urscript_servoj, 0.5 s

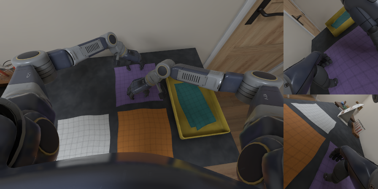R joints 23 63 -103 83 93 -47 -52, 383 50 22, 0 1 -100, -24 97 1, 54, tips 15 12 124, 21 81 126, 4 81 125, -13 81 122, -28 84 109. L joints 30 68 -98 56 110 -50 -65, 566 94 23, 0 -1 -100, -23 97 -1, 54, tips 15 -12 124, 21 -81 125, 4 -81 126, -13 -82 121, -27 -84 109. Torso joints 612. Base. Head 6 64. Camera 96 7 652, 43 4 -90, 10 -99 0
servoj([0.4024, 1.0964, -1.8018, 1.4416, 1.6298, -0.8272, -0.9145]) # right
rq_move(111) # right
set_thumb([0.015, 0.012, 0.124]) # right
set_index([0.021, 0.081, 0.126]) # right
set_middle([0.004, 0.081, 0.125]) # right
set_ring([-0.013, 0.081, 0.122]) # right
set_little([-0.028, 0.084, 0.109]) # right
servoj([0.5244, 1.1790, -1.7027, 0.9695, 1.9280, -0.8669, -1.1385]) # left
rq_move(111) # left
set_thumb([0.015, -0.012, 0.124]) # left
set_index([0.021, -0.081, 0.125]) # left
set_middle([0.004, -0.081, 0.126]) # left
set_ring([-0.013, -0.082, 0.121]) # left
set_little([-0.027, -0.084, 0.109]) # left
set_torso([0.612])
set_base([0.000, 0.000, 0.0000])
set_head([0.1007, 1.1201])

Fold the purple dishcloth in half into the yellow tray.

servoj([0.4008, 1.0753, -1.8050, 1.4173, 1.6274, -0.8214, -0.9389]) # right
rq_move(112) # right
set_index([0.021, 0.081, 0.125]) # right
set_ring([-0.013, 0.082, 0.122]) # right
servoj([0.5118, 1.1577, -1.6966, 0.9423, 1.9244, -0.8615, -1.1583]) # left
rq_move(112) # left
set_index([0.021, -0.082, 0.125]) # left
set_little([-0.028, -0.083, 0.109]) # left
set_base([0.000, 0.000, -0.0002])
set_head([0.1007, 1.1189])
